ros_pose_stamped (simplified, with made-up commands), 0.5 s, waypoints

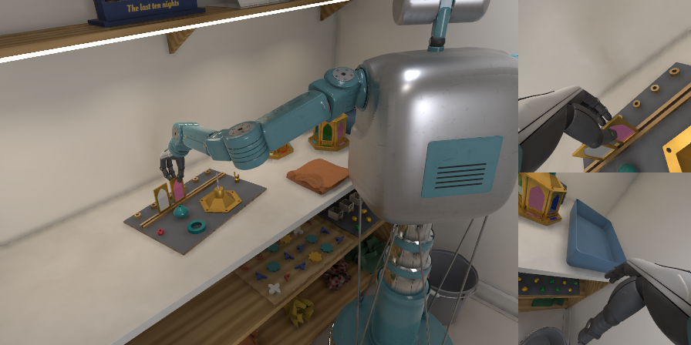R 399 -253 142, 0 0 -100, 100 0 0, 96, tips 15 -12 123, 21 106 124, 4 106 125. L 217 743 116, 2 2 -100, -65 -76 -3, 18, tips 15 -30 124, 21 -64 125, 4 -63 125. Base. Camera -878 512 733, 87 -4 -50, -8 -100 -6
right_pose: {position: {x: 0.3989, y: -0.2533, z: 0.1419}, orientation: {x: 0.707, y: 0.707, z: 0.000, w: 0.000}}
right_gripper: {position: 0.0960}
right_thumb: {thumb_x: 0.0150, thumb_y: -0.0120, thumb_z: 0.1231}
right_index: {index_x: 0.0212, index_y: 0.1056, index_z: 0.1243}
right_middle: {middle_x: 0.0040, middle_y: 0.1063, middle_z: 0.1253}
left_pose: {position: {x: 0.2170, y: 0.7426, z: 0.1159}, orientation: {x: -0.937, y: 0.348, z: -0.008, w: 0.013}}
left_gripper: {position: 0.0180}
left_thumb: {thumb_x: 0.0148, thumb_y: -0.0303, thumb_z: 0.1243}
left_index: {index_x: 0.0213, index_y: -0.0635, index_z: 0.1252}
left_middle: {middle_x: 0.0039, middle_y: -0.0631, middle_z: 0.1252}
base: {forward: 0.0000, left: 0.0000, turn_left: 0.000}

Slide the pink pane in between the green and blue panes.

left_pose: {position: {x: 0.2171, y: 0.7427, z: 0.1094}, orientation: {x: -0.937, y: 0.348, z: -0.008, w: 0.014}}
left_gripper: {position: 0.0102}
left_thumb: {thumb_x: 0.0148, thumb_y: -0.0362, thumb_z: 0.1243}
left_index: {index_x: 0.0213, index_y: -0.0595, index_z: 0.1252}
left_middle: {middle_x: 0.0039, middle_y: -0.0583, middle_z: 0.1253}
base: {forward: -0.0001, left: 0.0001, turn_left: 0.000}
